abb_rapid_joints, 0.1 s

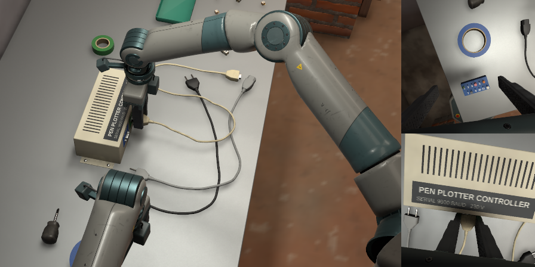R joints -66 146 31 65 132 -62 0, 729 -434 931, 0 0 -100, 17 -99 0, 30. L joints 101 14 -88 96 -79 94 -98, 567 -17 1053, 0 0 -100, 0 -100 0, 128. Torso joints 690. Camera 285 491 2291, 17 -56 -81, -93 -36 5
T_ROB_R: MoveAbsJ [-65.8,146.4,31.0,65.2,131.5,-62.4,0.4], vmax, fine, tool0;
T_ROB_R: g_MoveTo 30.0;
T_ROB_L: MoveAbsJ [101.1,14.1,-87.9,95.9,-79.0,93.6,-97.6], vmax, fine, tool0;
T_ROB_L: g_MoveTo 128.0;
Set_torso [689.5];

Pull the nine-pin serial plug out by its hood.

T_ROB_R: MoveAbsJ [-65.7,146.3,31.0,65.3,131.5,-62.4,0.4], vmax, fine, tool0;
T_ROB_R: g_MoveTo 18.0;
